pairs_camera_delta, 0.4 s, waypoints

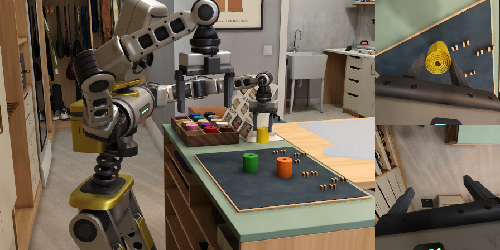R 41 -47 1048, 1 97 25, 90 -11 41, 110. L 316 15 1901, 1 97 24, 91 9 -40, 53. Base. Camera 602, -1 -97 -24

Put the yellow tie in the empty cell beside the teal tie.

R: position x=+0 y=+0 z=+0 rotation rx=-0.1 ry=+0.0 rz=+0.1 | L: position x=-59 y=-43 z=+62 rotation rx=+0.1 ry=-0.4 rz=+0.0 grip=-4 | base forward=+0 left=+0 turn_left=+0.0
